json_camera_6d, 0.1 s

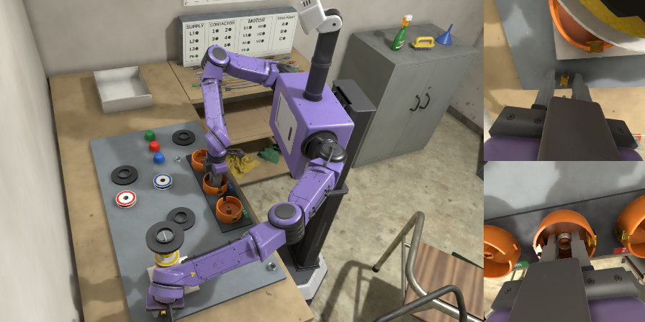R -100 78 1410, -9 73 68, -41 -65 64, 25. L -220 421 1051, -21 62 75, 97 4 24, 31. Base. Camera 1078, 9 -73 -68
{"right": {"position": [-0.100, 0.078, 1.410], "rotation": [-0.909, 0.218, -0.355, -0.407, -0.652, 0.640], "gripper": 0.025}, "left": {"position": [-0.220, 0.421, 1.051], "rotation": [-0.121, -0.782, 0.612, 0.970, 0.037, 0.239], "gripper": 0.031}, "base": [0.000, 0.000, 0.000]}

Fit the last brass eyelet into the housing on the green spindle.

{"right": {"position": [-0.100, 0.083, 1.413], "rotation": [-0.909, 0.218, -0.355, -0.406, -0.651, 0.641], "gripper": 0.000}, "left": {"position": [-0.221, 0.425, 1.054], "rotation": [-0.121, -0.781, 0.612, 0.970, 0.037, 0.240], "gripper": 0.031}, "base": [0.000, 0.000, 0.000]}
